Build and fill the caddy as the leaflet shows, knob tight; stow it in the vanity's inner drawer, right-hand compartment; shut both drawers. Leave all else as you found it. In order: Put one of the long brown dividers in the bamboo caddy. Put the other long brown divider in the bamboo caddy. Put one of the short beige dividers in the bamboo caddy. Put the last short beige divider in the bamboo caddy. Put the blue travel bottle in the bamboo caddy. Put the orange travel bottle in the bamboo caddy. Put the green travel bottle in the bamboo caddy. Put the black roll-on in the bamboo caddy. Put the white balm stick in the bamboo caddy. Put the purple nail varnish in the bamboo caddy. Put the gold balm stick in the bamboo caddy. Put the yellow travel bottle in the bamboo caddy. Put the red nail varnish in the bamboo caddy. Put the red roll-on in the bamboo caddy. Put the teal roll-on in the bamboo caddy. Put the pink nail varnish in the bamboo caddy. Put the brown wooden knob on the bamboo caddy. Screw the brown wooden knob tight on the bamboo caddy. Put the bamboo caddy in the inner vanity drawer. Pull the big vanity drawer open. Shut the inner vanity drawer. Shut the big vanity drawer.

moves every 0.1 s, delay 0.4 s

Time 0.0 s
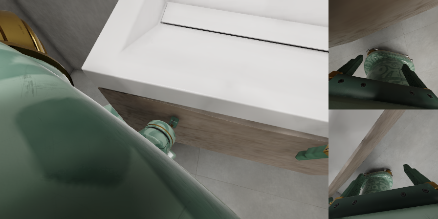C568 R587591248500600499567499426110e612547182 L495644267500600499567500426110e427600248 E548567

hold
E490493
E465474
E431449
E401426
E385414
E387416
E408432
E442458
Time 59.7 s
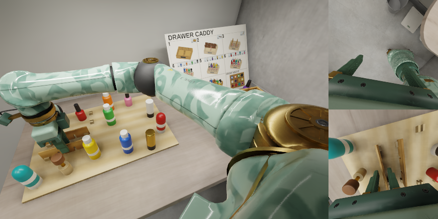C543 R422605321500600500460501592024e492550336 L401574207500600500575500567110e404525134 E448542

hold
hold
R501498500
R501489500
R500478500
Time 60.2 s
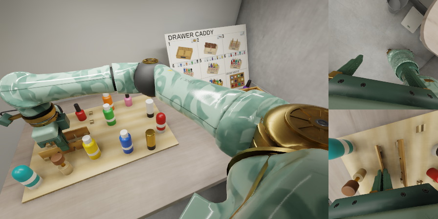C543 R421605321500600500460500592003e492550336 L401574207500600500575500567110e404525134 E448542

R500464500
R503454501
R513454504500497500500
R525460508500494500500
R538475513500490500500e532491520
R548490517500487499500
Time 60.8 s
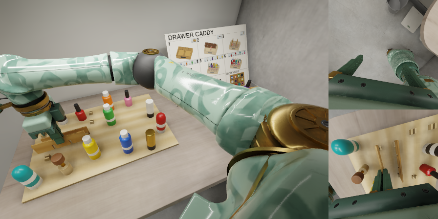C543 R422593321500600500460500592003e492544336 L401574207500600500575500567110e404525134 E448542

R553499519500487499500
R554500518500487499500
R554500517500486499500
R553500518499486499500
R553501518499487498500
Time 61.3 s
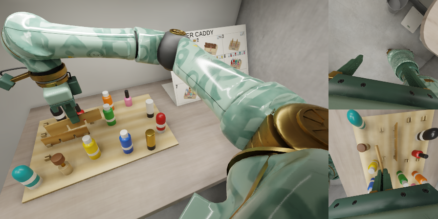C543 R439579328499600500446499584003e506536345 L401575207500600500575500567110e404525134 E448542

R553501518500487498500
R553501518500486499500
R553501518500486499500
R554501518500486499500
R553500517500487499500
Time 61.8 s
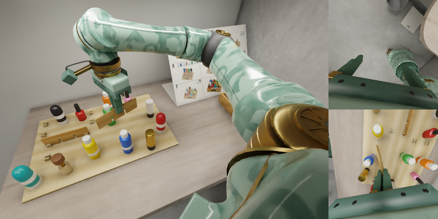C543 R468579337499600500427500568003e534539353 L401574207500600500575500567110e404525134 E448542

R553500517500487499500
R554500518500486499500
R553500518500486499500
R553501518500487499500
R553501518500487499500
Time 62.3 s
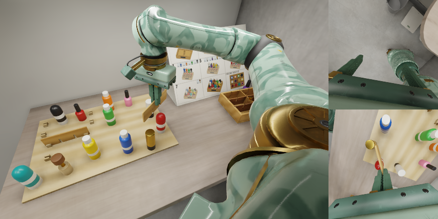C543 R496579347499600500412499547003e564540349 L401574207500600500575500567110e404525134 E448542

R553500517500487499500
R553499517500487500500
R552499517500486500500
R552500517500486499500e522504474
R552500518500487499500
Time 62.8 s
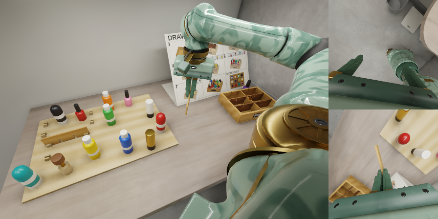C543 R524580357500600500403500524003e590537335 L401574207500600500575500567110e404525134 E448542

R552500518500487500500
R552500518500487500500
R552500518500486499500e508511487
R549503517501487499500
R540513514501490500500
